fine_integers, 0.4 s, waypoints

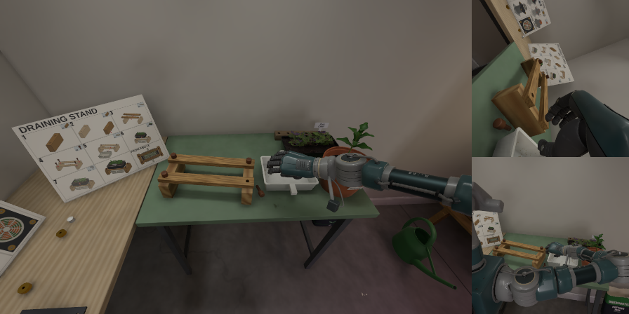R 554 -173 130, 56 27 -78, 9 92 38, 32, tips 15 23 124, 21 70 125, 4 71 125, -13 71 122, -27 73 109. Base. Head -3 43. Camera 136 -9 603, 73 -3 -68, -5 -100 0
55436,-17298,12951,2679,25199,4659,3215,1472,2329,12443,2091,7007,12498,367,7081,12494,-1252,7089,12156,-2708,7262,10934,0,0,0,-503,7494

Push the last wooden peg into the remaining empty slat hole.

52922,-14529,9015,-502,21402,4253,3263,1489,2385,12404,2088,6951,12496,369,7144,12493,-1250,7044,12152,-2715,7277,10935,-6,4,0,-480,7495
